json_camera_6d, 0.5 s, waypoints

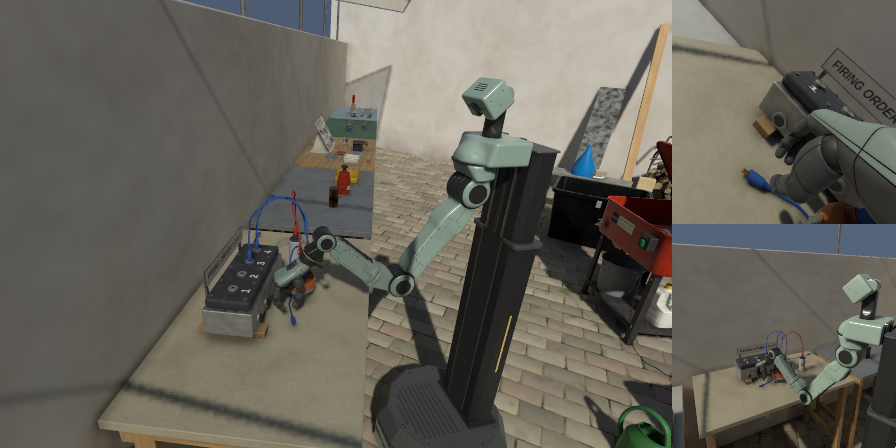R -163 274 1349, -4 91 41, -97 5 -22, 26, tips 19 34 149, 31 78 150, 8 79 150, -14 48 80. Base. Camera 870, 4 -91 -40
{"arm": {"position": [-0.163, 0.274, 1.349], "rotation": [0.219, 0.404, -0.888, -0.975, 0.053, -0.216], "gripper": 0.026, "thumb": [0.019, 0.034, 0.149], "index": [0.031, 0.078, 0.150], "middle": [0.008, 0.079, 0.150], "ring": [-0.014, 0.048, 0.080]}, "base": [0.000, 0.000, 0.000]}

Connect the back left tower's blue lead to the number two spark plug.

{"arm": {"position": [-0.151, 0.325, 1.359], "rotation": [0.227, 0.408, -0.884, -0.973, 0.049, -0.227], "gripper": 0.026, "thumb": [0.019, 0.033, 0.148], "index": [0.031, 0.079, 0.150], "middle": [0.009, 0.078, 0.149], "ring": [-0.014, 0.048, 0.080]}, "base": [0.000, 0.000, 0.000]}
